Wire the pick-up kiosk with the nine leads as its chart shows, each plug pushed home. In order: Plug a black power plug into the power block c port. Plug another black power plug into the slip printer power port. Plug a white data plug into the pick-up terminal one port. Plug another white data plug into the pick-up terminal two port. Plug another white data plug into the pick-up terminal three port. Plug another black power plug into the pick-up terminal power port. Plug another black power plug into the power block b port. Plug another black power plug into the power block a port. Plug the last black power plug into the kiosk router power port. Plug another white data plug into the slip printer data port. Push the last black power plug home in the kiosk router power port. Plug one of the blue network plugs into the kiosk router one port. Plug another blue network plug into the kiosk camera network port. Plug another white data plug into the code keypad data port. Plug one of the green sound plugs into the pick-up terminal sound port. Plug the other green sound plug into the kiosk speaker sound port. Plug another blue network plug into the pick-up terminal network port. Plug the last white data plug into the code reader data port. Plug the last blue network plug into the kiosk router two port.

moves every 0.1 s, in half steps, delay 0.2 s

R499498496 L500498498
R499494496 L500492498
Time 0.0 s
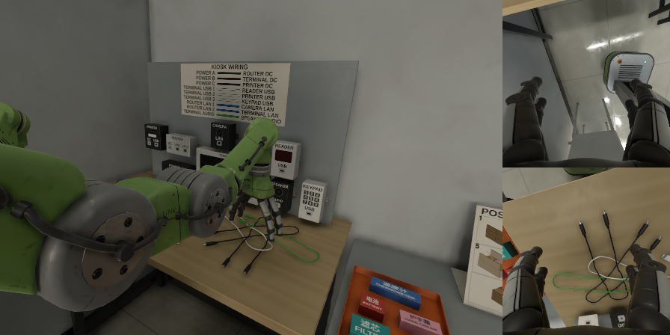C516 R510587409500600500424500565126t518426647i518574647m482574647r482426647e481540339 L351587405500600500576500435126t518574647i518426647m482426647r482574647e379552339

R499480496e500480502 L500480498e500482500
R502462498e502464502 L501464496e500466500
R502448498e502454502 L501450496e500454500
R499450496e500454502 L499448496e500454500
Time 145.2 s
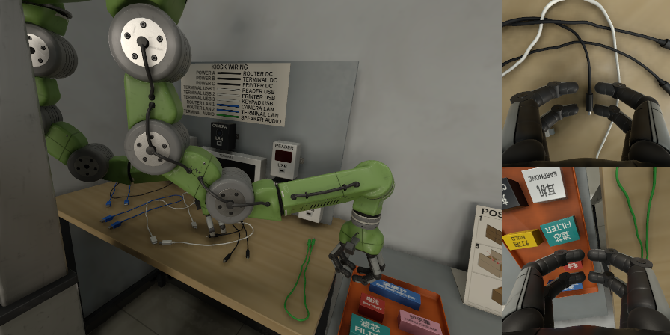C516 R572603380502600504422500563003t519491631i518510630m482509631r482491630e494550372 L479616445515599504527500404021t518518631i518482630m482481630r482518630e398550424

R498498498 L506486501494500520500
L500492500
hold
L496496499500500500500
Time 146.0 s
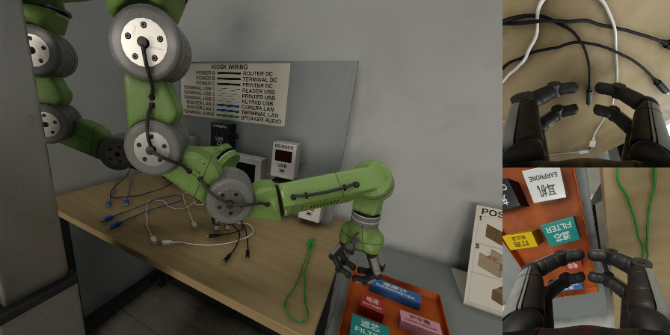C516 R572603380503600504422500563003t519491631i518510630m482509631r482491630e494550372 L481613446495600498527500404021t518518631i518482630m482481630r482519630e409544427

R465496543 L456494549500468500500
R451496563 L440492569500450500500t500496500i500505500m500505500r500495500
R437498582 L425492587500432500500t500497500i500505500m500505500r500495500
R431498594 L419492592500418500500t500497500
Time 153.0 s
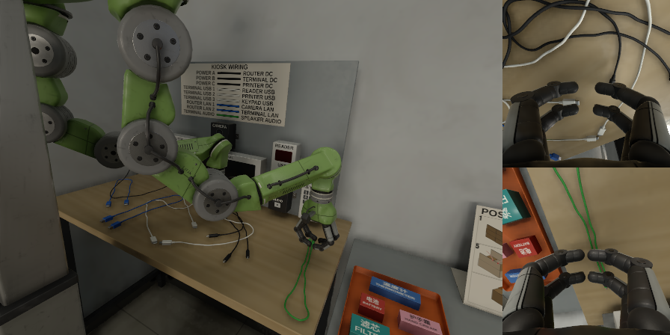C516 R555603411503600504422500563003t519491631i518510630m482509631r482491630e483553380 L476607452494600499532501405021t518519631i518482631m482482630r482518630e406543428

L523526468500500498500
L509526488
L500516498
hold
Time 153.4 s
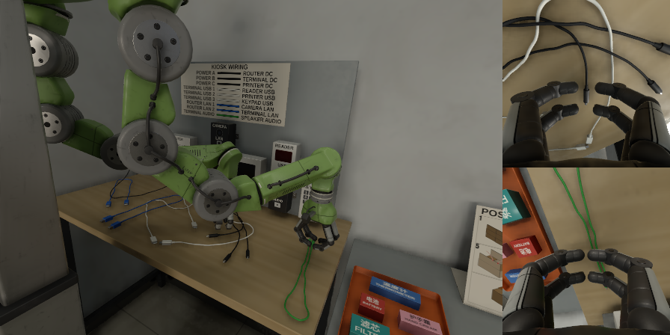C516 R555603412503600504422500563003t519491631i518510630m482509631r482491630e483553380 L482612444494600499528501404021t518519631i518482631m482482630r482518630e411544426

hold
hold
hold
hold
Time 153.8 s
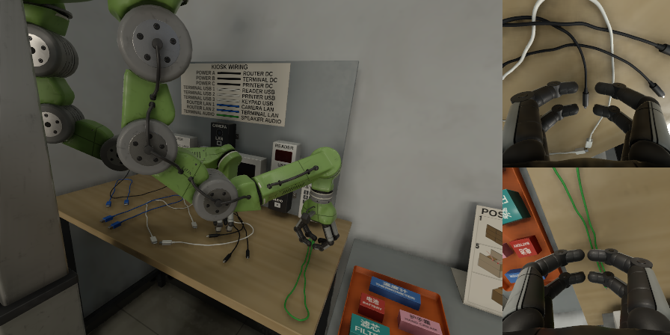C516 R555603411502600504422500563003t519491631i518510630m482509631r482491630e483553380 L482613444495600499529500404021t518519631i518482631m482482630r482518630e410544426

hold
hold
L496498499
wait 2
L498500500
L496506501
L496516499
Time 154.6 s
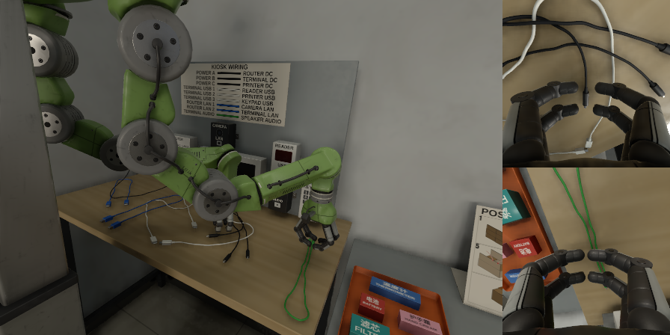C516 R555603411503600504422500563003t519491631i518510630m482509631r482491630e483553380 L482613444495600499529500404021t518519631i518482631m482482630r482518630e410545426

L493526497
L496532499
L496532499
L498526498
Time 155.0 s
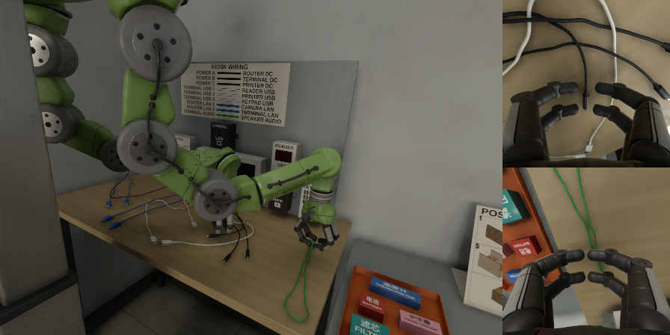C516 R555603412503600504422500563003t519491631i518510630m482509631r482491630e483553380 L481617444495600499529500404021t518519631i518482631m482482630r482518630e410546426

L498518500
hold
L496504499
hold
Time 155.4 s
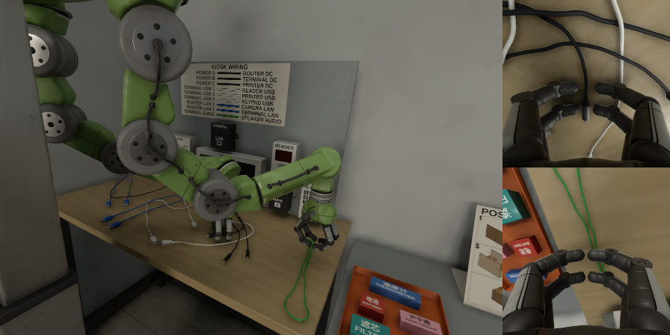C516 R555603411503600504422500563003t519491631i518510630m482509631r482491630e483553380 L482622445495600499529500404020t518518630i518482630m482482630r482518630e411547427

Lt500494500i500504500m500505500r500495500
hold
Lm500505500
Lt500497501i500504501m500505500r500495500
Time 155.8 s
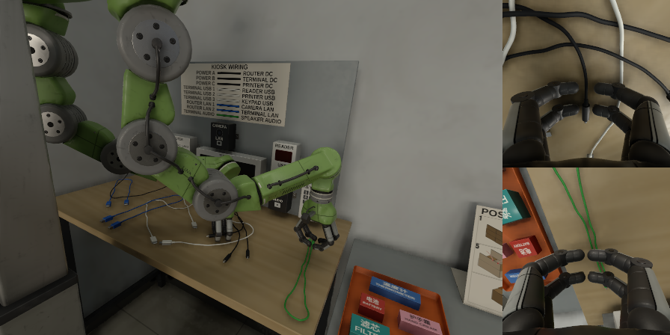C516 R555603411503600504422500563003t519491631i518510630m482509631r482491630e483553380 L482622445496600499529500404013t518514630i518484630m482485631r482515630e410547427

Li500504501m500505500r500495500
Lt500498501i500504501m500505500r500495500
Lt500497501i500504501m500499500r500501500
Li500505500m500499499
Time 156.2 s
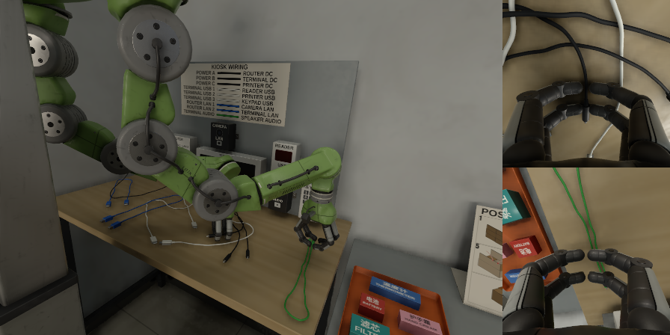C516 R555603411503600504422500563003t519491631i518510630m482509631r482491630e483553380 L482622444496600499529500404005t518510630i518489630m482488631r482512631e410547427

Lt500497500i500505500r500501499
Lt500497500i500505500
Lt500496500i500505500
Li500505500
Lt500497498i500506497m500506497r500494497
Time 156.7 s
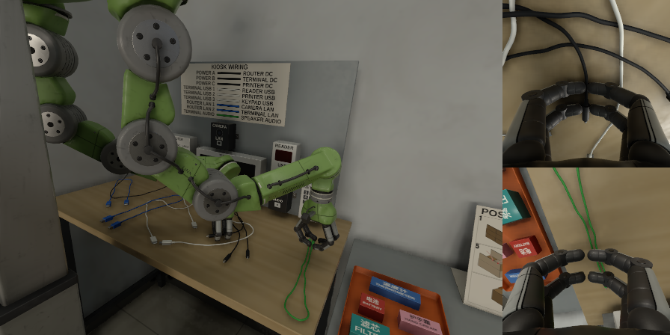C516 R555603411503600504422500563003t519491631i518510630m482509631r482491630e483553380 L482622445496600499529500404000t518508631i518492631m482487631r482513631e410547427

Lt500489492i500518487m500518489r500481489
Lt500482485i500528476m500527479r500472479
Lt500480483i500530473m500529476r500471476
Lt500481485i500529475m500529477r500472477
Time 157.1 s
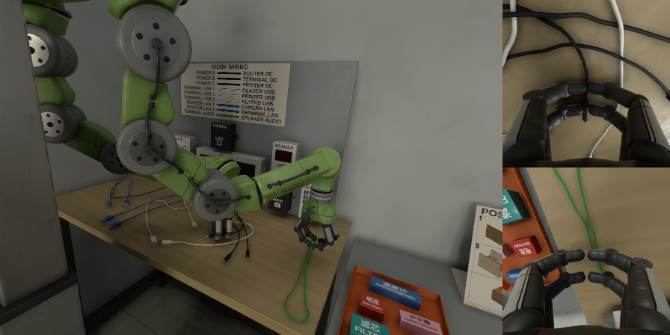C516 R555603411503600504422500563003t519491631i518510630m482509631r482491630e483553380 L482622445496600499529500404000t518507630i518493630m482489629r482510629e410547427

hold
hold
hold
hold
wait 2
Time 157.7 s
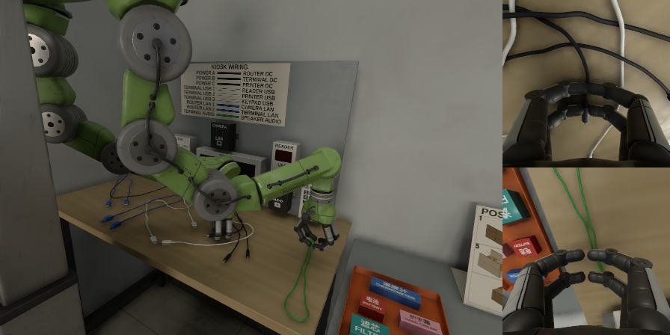C516 R555603411503600504422500563003t519491631i518510630m482509631r482491630e483553380 L482622445495600499529500404000t518506629i518494629m482489629r482510629e410547427

hold
L496496499
L496486499
L496472499
L496460499
L498456500r500471477
L498460498t500481484m500529477
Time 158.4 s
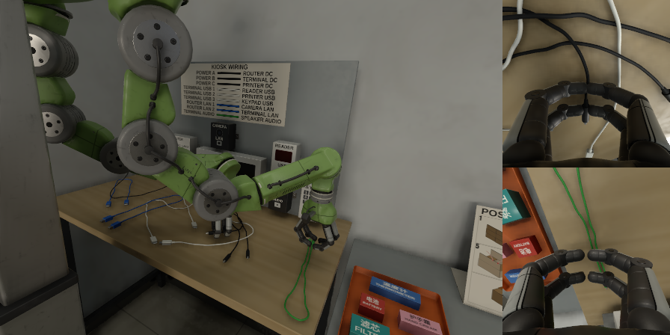C516 R555603412502600504422500563003t519491631i518510630m482509631r482491630e483553380 L481617445495600499529500404000t518506629i518494629m482489629r482510629e409546426

L498470498
hold
L498496500
hold
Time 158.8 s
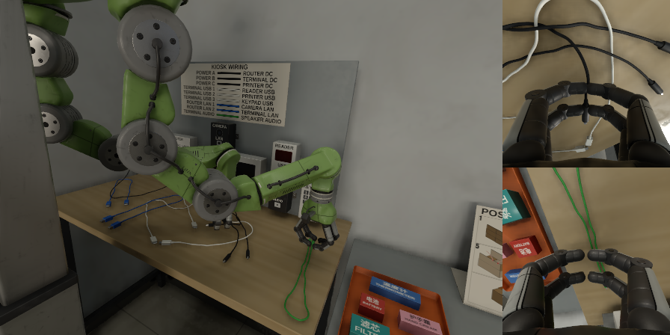C516 R555603411503600504422500563003t519491631i518510630m482509631r482491630e483553380 L481611444495600499529500404000t518506629i518494629m482489629r482510629e409544426

hold
hold
L488498509500494500500
L476498522500486500500
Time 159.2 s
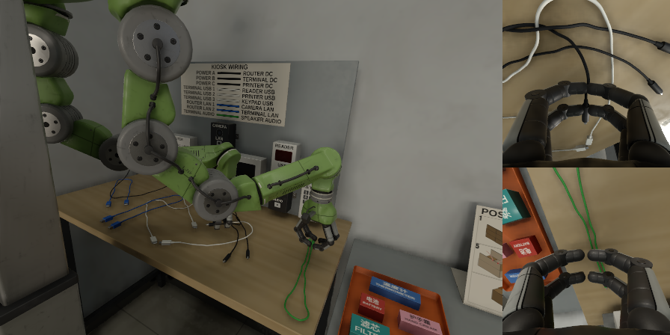C516 R555603412503600504422500563003t519491631i518510630m482509631r482491630e483553380 L481611445495600499529500404000t518506629i518494629m482489629r482510629e409544426

L457498545500468500500
L441496565500450498500
L426498579500434498500
L419498586500422500500
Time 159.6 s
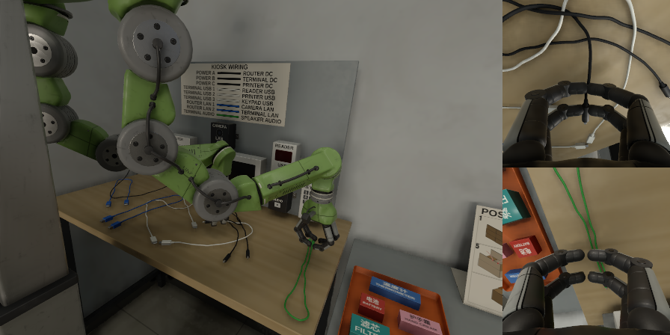C516 R555603411502600504422500563003t519491631i518510630m482509631r482491630e483553380 L473611453496600497549500413000t518506630i518494629m482489629r482510629e403546428

L418498582500416502500
L423498575502414502500
L426498570502412502500
L427498566502412502500t501482486
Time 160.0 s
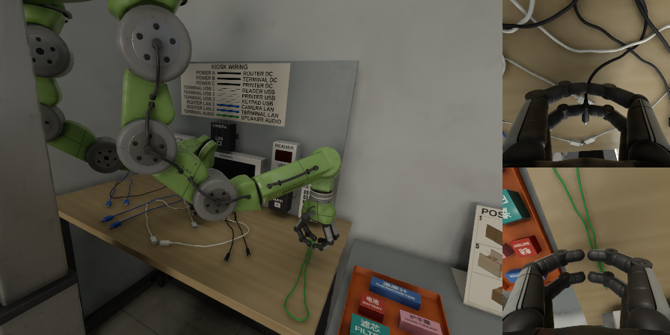C516 R555603412502600504422500563003t519491631i518510630m482509631r482491630e483553380 L457611471499600496590499455000t517505628i518496628m482489629r482510629e394549431

L428498562500412502500
L429498559502414502500
L430500555502414502500
L432500551500414502500t500481484
